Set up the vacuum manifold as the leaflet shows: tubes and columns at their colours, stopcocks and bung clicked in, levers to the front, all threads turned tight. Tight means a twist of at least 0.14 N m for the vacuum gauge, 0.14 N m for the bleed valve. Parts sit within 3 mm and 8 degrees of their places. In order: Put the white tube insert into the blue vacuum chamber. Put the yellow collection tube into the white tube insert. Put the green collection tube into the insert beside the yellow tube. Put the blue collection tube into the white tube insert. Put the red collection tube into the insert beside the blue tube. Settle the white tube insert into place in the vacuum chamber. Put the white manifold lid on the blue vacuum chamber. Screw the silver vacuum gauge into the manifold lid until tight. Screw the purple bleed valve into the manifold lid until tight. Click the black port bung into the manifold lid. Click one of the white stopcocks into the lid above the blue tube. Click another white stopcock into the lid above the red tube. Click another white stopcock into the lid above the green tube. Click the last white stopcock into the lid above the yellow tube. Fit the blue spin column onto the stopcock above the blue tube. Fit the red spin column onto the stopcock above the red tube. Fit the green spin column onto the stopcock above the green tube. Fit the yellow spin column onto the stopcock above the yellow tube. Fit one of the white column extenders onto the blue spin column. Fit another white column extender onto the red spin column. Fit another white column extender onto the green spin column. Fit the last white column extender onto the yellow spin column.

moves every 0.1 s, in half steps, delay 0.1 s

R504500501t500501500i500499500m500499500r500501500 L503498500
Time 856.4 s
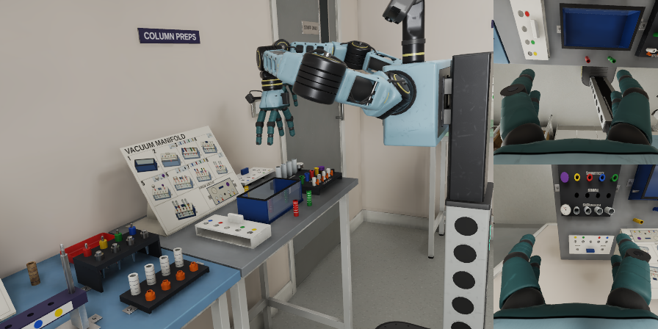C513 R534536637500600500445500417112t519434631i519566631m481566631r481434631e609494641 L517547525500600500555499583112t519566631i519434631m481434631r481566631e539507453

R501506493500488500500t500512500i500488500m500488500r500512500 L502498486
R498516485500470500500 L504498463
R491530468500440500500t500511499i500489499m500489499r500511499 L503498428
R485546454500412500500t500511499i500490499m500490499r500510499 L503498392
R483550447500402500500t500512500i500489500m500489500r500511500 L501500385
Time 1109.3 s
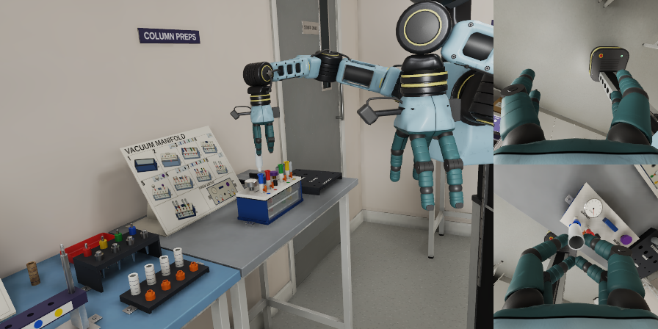C513 R508558530500600500493500600015t519485631i519516632m481505627r481493628e567501580 L563547386500600500503500600112t519566631i519434631m481434631r481566631e627526362

R503510503507500498500i500477489
R504508501506500500500
R504512501
R503516503
R503520503
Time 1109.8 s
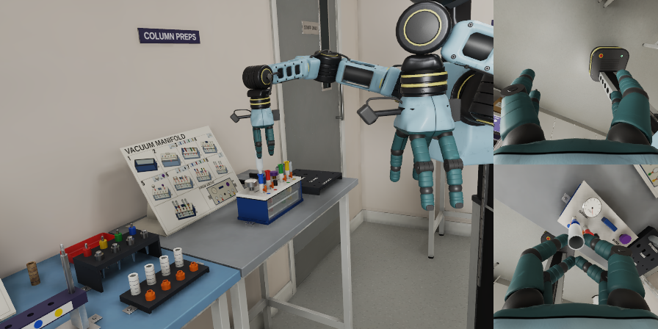C513 R508560530501600504494496600015t519485631i519516631m481505627r481493628e566502578 L563547386500600500503500600112t519566631i519434631m481434631r481566631e627526362

R503520503
hold
R501506501
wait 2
Rt500506498i500488496m500495498r500505498
R501498501t500501500i500501500m500499500r500499500
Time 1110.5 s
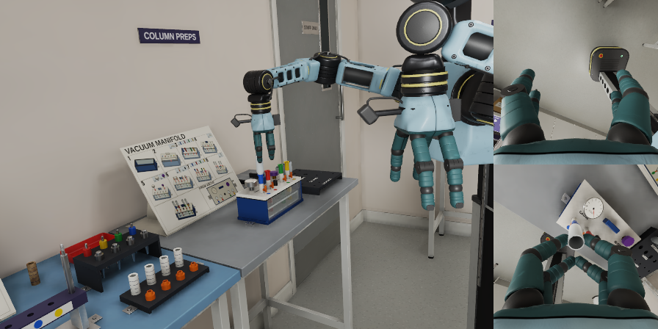C513 R508563530501600504494496600016t519484631i519516631m481505628r481493628e566503578 L563547386500600500503500600112t519566631i519434631m481434631r481566631e627526362

Rt500498500i500502500m500502500r500498500
R503498503t500496500i500504500m500504500r500496500
Rt500493500i500505499m500511501r500491501
Rt500494500m500512502r500490502
Rt500498500m500511502r500491502
R501494501i500501500m500508502r500493502
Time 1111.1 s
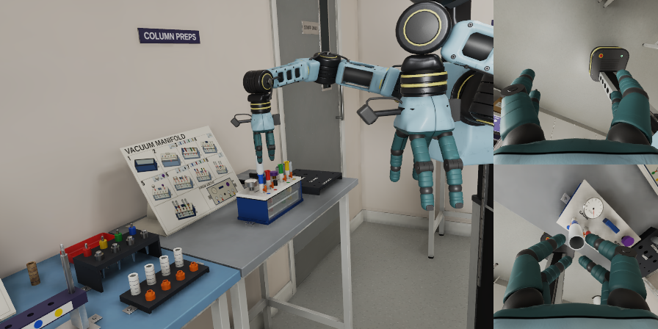C513 R508563530501600504494496600029t519477631i519522631m481516629r481484629e566503578 L563547386500600500503500600112t519566631i519434631m481434631r481566631e627526362

R501476501
R503452506
R510432528500498500500
R520424556r500499500
R530432595499496499500
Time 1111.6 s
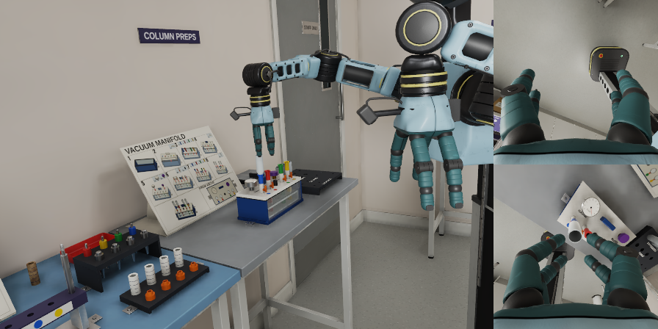C513 R509554532501600504494496600029t519478631i519523631m481522631r481478631e568499581 L563547386500600500503500600112t519566631i519434631m481434631r481566631e627526362

R541448625
R546468646499496499500m500501500e574502591
R548482653499496499500
R549492655500496500500
R548498653500496500500
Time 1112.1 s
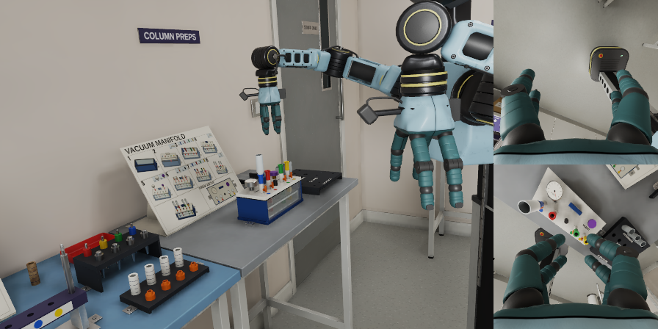C513 R517545560500600502491498600029t519478631i519523631m481522631r481478631e584501600 L563547387500600500503500600112t519566631i519434631m481434631r481566631e627526362

R549500655501496499500
R549502655500496497500
R549506655500496497500
R549514652500496500500
R547534648500496500500
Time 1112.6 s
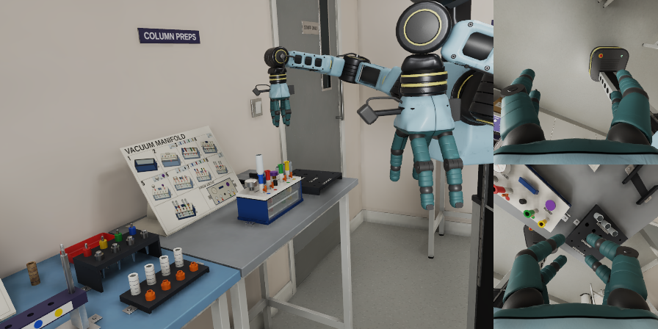C513 R528545593500600501488499599029t519478631i519523631m481523631r481478631e601510612 L563547387500600500503500600112t519566631i519434631m481434631r481566631e627526362

R545558638500494500500
R539588621
R534612600501496499500
R525634574501496499500
R518644551
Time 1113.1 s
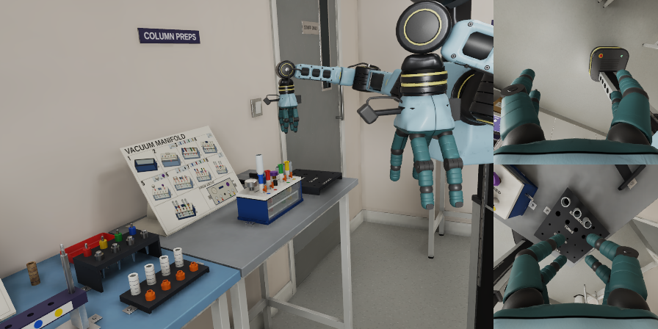C513 R536562619500600500484500599029t519478631i519523631m481523631r481478631e612519616 L563547387500600500503500600112t519566631i519434631m481434631r481566631e627526362

R512642532501496501500
R508630518
R506600505
R504568501
R503538500e496496499 Le499500499
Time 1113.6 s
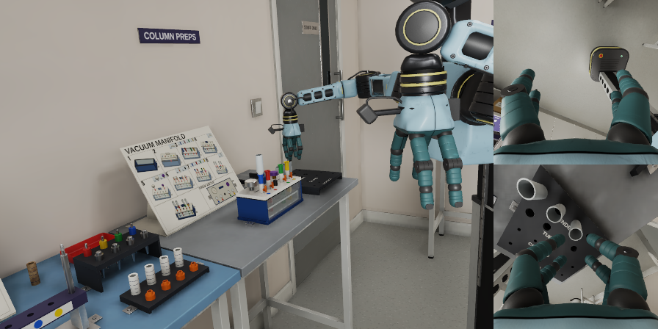C513 R538589625501600500482500598029t519478631i519523631m481523631r481478631e613523616 L563547387500600500503500600112t519566631i519434631m481434631r481566631e627526362

R503516500
hold
hold
hold
Rt500506500i500494500m500495500r500506500
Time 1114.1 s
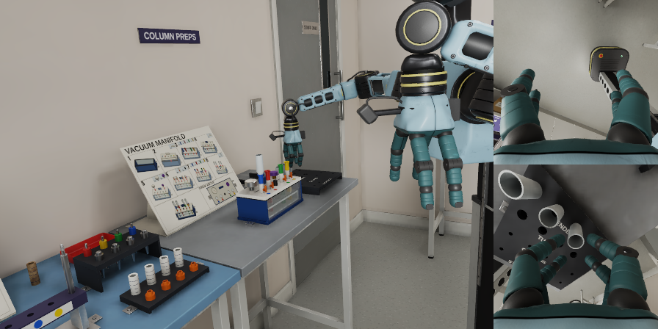C513 R538592625500600500482500598029t519478631i519523631m481523631r481478631e613522616 L563547387500600500503500600112t519566631i519434631m481434631r481566631e627526362

R501500499t500502500i500498500m500499500r500502500
Rt500505499i500491498m500492498r500508498
Rt500505500i500495500m500496500r500505500
R503500500t500504500
Rt500498500i500502500m500498501r500503501
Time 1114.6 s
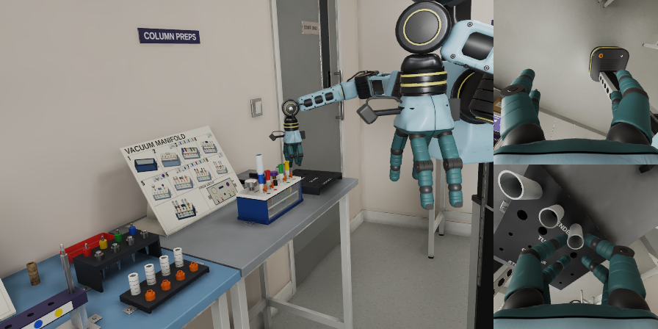C513 R538592625500600500482500598018t519483631i519518631m481516630r481485631e613522616 L563547387500600500503500600112t519566631i519434631m481434631r481566631e627526362

Ri500501500m500497501r500503501
Rt500498500m500496500
Rt500505499i500493498m500496498r500505498
R500494500t500510497i500486495m500490495r500511494
R501474499t500502500i500498500m500499500r500499500
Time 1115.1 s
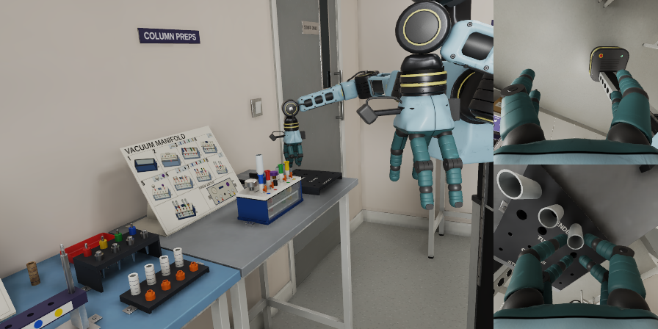C513 R538593625500600500482500598017t519483631i519517631m481511629r481491629e613522616 L563547387500600500503500600112t519566631i519434631m481434631r481566631e627526362

R501446499t500503499i500494498m500496499r500504499
R500408492t500508497i500486495m500491497r500509497
R497380479500502500500t500512495i500480491m500485493r500516492
R491366457499504499500i500481492r500513493
R485368433i500481492r500513493
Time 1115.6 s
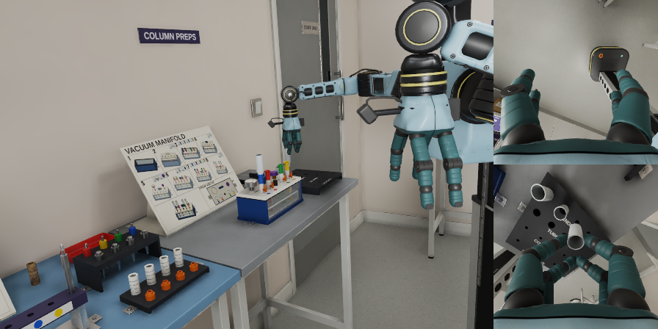C513 R537573622499600500483500599016t519484630i519516631m481506628r481495628e614520616 L563547387500600500503500600112t519566631i519434631m481434631r481566631e627526362

R477386404499504499500
R471408380500506500500e450458484
R466436362501506499500e444452479
R465458353500506497500
R464476349499506499500
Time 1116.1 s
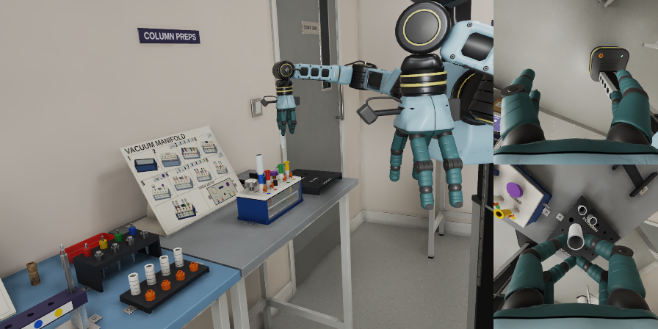C513 R530555597500600501487499599016t519484630i519516631m481506628r481495628e604512613 L563547387500600500503500600112t519566631i519434631m481434631r481566631e626527362

R462486345
R462492345497504500500
R463496343497504500500e418460442
R463498343497506500500
R464500346497506500500
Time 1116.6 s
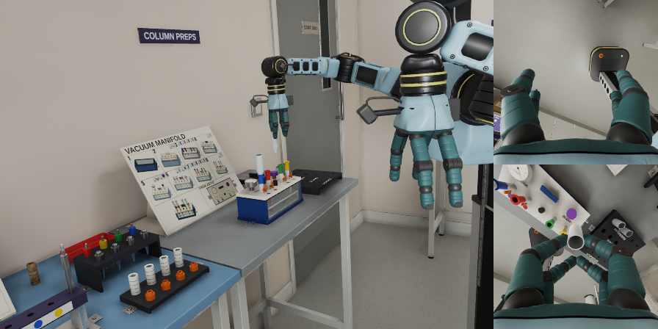C513 R521553564500600501491499600016t519484630i519516631m481506628r481495628e587503602 L563547387500600500503500600112t519566631i519434631m481434631r481566631e627527362

R466508356
R471516374
R481524410499502501500
R490526448
R497520479
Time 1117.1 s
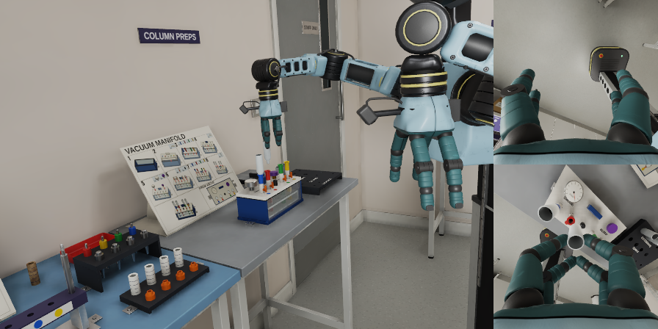C513 R515556539501600501493499600016t519484630i519516631m481506628r481495628e573501589 L563547386500600500503500600112t519566631i519434631m481434631r481566631e627527362

hold
hold
hold
R501500501499500501500
hold
hold
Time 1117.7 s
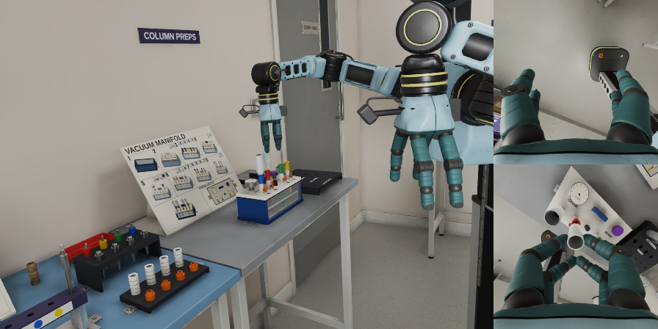C513 R514558538500600500493500600016t519484630i519516631m481506628r481495628e573502589 L563547386500600500503500600112t519566631i519434631m481434631r481566631e627527362

hold
hold
R503498503
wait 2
R504506504501500499500
R503514506503500500500
R502520504
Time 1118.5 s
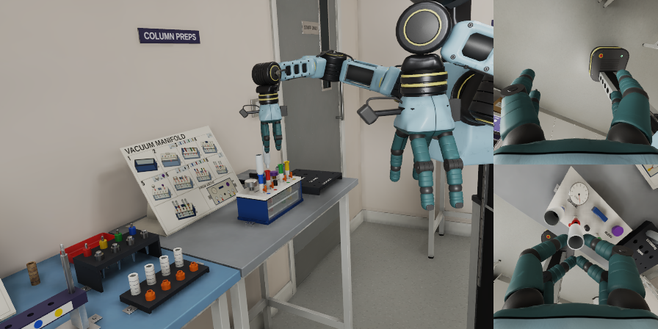C513 R515559539500600501493499600016t519484630i519516631m481506628r481495628e573502589 L563547387500600500503500600112t519566631i519434631m481434631r481566631e627527362

R501522501
R501522501
R503520503e499500499
R503514503
hold
